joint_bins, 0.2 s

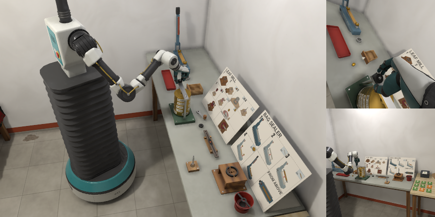R joints 21 26 104 29 -87 -1, 519 -349 221, -1 -2 -100, 99 13 -1, 36, tips 15 21 124, 24 72 126, 7 72 126, -10 40 66, -22 39 59. Torso joints 429. Base. Camera -393 -1488 1215, 43 63 -65, 82 -57 0

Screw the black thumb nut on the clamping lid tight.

144 142 103 191 118 46 69 128 128 128 128 127 128 128 127 128 128 128 128 128 128 128 128 128 128 128
